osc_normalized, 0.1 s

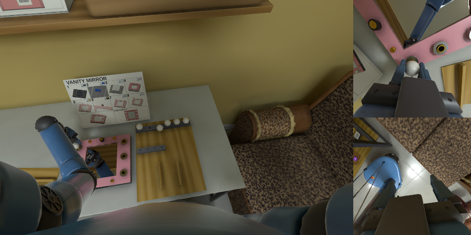R 31 -511 116, 0 0 -100, -40 -92 0, 94. L 415 554 79, 0 0 -100, -90 44 0, 36. Base. Camera 99 3 884, 54 3 -84, 5 -100 0

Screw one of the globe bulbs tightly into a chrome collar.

[0.000, 0.000, 0.000, 0.000, 0.000, 0.000, -1.00, 0.000, 0.000, 0.000, 0.000, 0.000, -0.022, -0.08, 0.000, 0.000, 0.000]
